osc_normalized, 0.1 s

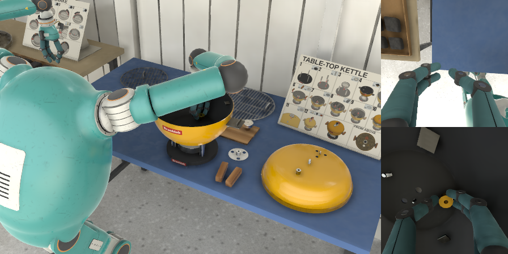R 476 -261 124, 2 0 -100, 100 -2 2, 19, tips 0 -19 145, 12 11 147, -12 22 147. L 370 369 251, 0 -1 -100, 2 -100 1, 14, tips 0 16 145, 12 -15 146, -12 -15 146. Base. Camera -687 -912 987, 71 42 -57, 51 -86 -1

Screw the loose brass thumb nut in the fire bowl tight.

[0.000, -0.001, -0.003, -0.005, 0.002, -0.330, 1.00, 0.000, 0.032, -0.015, 0.000, -0.029, -0.013, 0.000, -0.025, -0.012, 0.000, 0.000, 0.000, 0.000, 0.000, 0.000, 0.77, 0.000, 0.000, 0.000, 0.000, 0.000, 0.000, 0.000, 0.000, 0.000, 0.000, 0.000, 0.000]
